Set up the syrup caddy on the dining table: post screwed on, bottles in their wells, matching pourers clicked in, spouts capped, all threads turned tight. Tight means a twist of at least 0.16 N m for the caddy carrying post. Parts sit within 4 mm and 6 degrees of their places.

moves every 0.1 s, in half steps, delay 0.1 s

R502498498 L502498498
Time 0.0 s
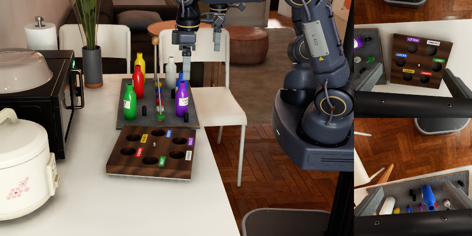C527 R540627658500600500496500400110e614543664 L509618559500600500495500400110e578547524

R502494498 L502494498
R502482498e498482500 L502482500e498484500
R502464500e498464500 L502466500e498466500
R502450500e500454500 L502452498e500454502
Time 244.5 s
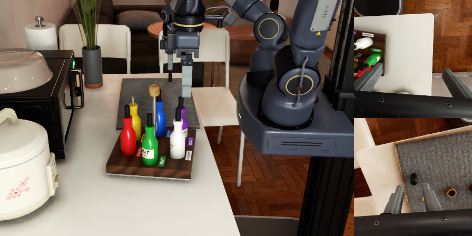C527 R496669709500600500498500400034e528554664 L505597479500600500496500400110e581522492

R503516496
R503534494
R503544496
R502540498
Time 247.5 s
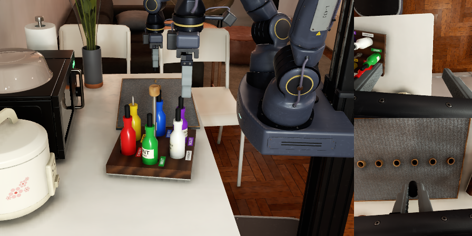C527 R481641637500600500512500401015e538531624 L505597479500600500496500400110e581522492

R482462397498494500500
R480458396498494500500
R480458396500496500500
R480460394500494500500e507504446
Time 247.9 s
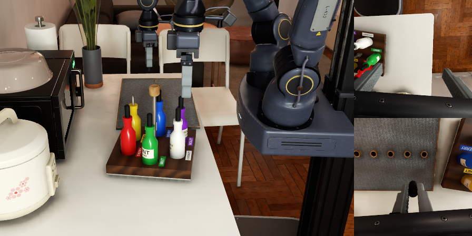C527 R477634618500600500515500401015e541529614 L505597479500600500496500400110e581522492

R480462392500494500500e503508446
R480466392498494500500e499512449
R480470392498494502500
R480480390500494502500
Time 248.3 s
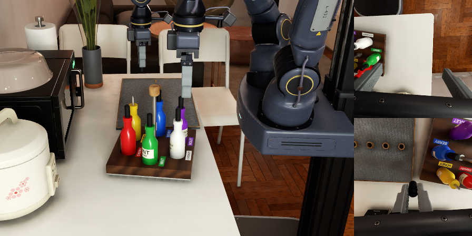C527 R472625592500600500520500402015e541530603 L505597479500600500496500400110e581522492

R480492390500494500500
R482512395
R486528411
R493536445
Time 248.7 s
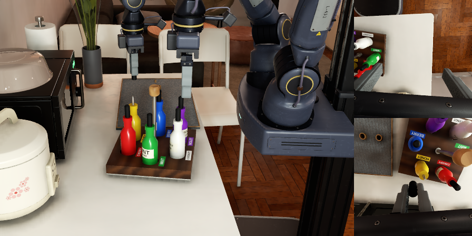C527 R468625569501600500523500403015e538537592 L505597478500600500496500400110e581522492

R498536473
R501522494
R502508502
hold
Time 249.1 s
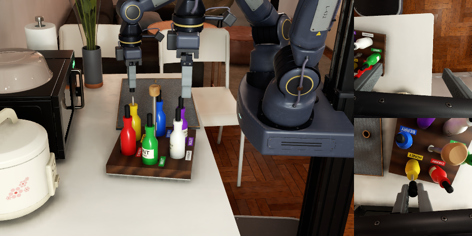C527 R467631563500600500523500403015e535542587 L505597479500600500496500400110e581522492

hold
R502498502
hold
hold
R501498504
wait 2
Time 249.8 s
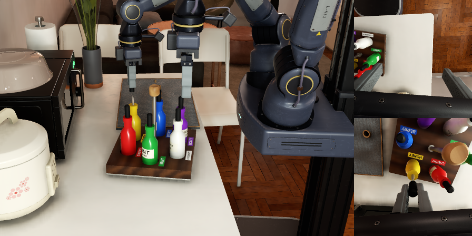C527 R467631564500600500523500403015e535541587 L505597478500600500496500400110e581522492

hold
R506508503
R508518501
R506524501
R502526500
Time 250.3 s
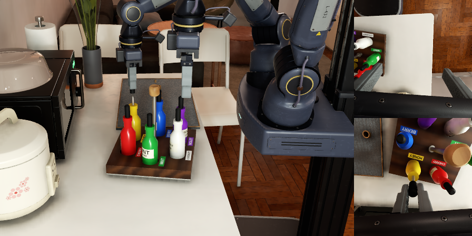C527 R467633564500600500523500403015e535542587 L505597479500600500496500400110e581522492

R502530502e493512489
R504530503e494512487
R504528503
R502526502
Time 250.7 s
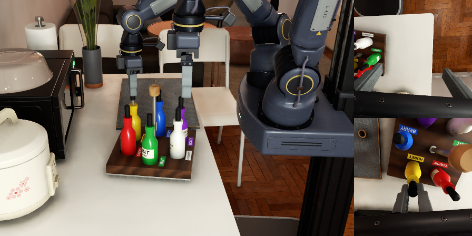C527 R468639564500600500523500403015e534544585 L506597479500600500496500400110e581522492

R502522502
R502516502
R502514502
R504516503
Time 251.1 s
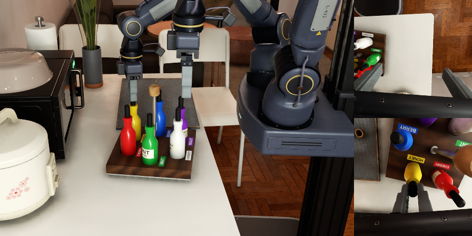C527 R467643564500600500523500403015e532545584 L505597479500600500496500400110e581521492

hold
hold
hold
R502504502
R502492502
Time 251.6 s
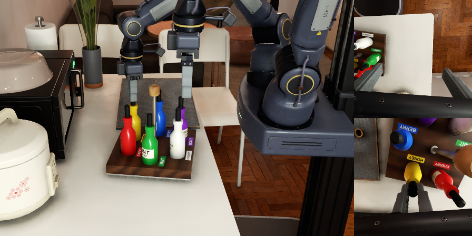C527 R467643564500600500523500403015e532545584 L506597479500600500496500400110e581521492

R504490503
hold
hold
hold
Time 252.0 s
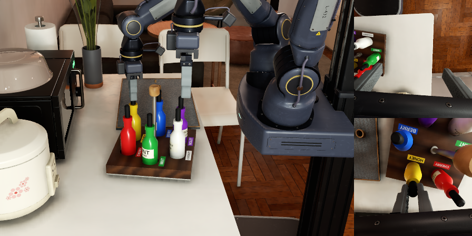C527 R468642564500600500523500403015e533545584 L505597478500600500496500400110e581522492

hold
R500500502
R502504502500500500513
hold
hold
